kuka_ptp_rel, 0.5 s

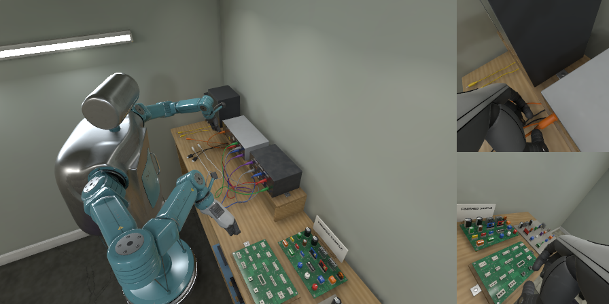R joints 122 63 -116 137 59 -94 132, 436 -300 1022, 17 12 -98, 58 -82 0, 11, tips 17 28 106, 18 66 108, 7 43 74. L joints 42 61 -28 113 53 -109 142, 470 399 954, 35 -33 -87, 22 -88 42, 12, tips 17 -28 106, 17 -66 107, 6 -43 73. Torso joints 305. Base. Camera 397 -780 1743, 8 78 -62, 99 -14 -4

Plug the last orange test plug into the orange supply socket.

R: GRIP(11.6)
L: PTP_REL {A1 -9.00, A2 13.08, A3 4.44, A4 6.02, A5 6.94, A6 13.57, A7 -20.13}
L: GRIP(11.4)
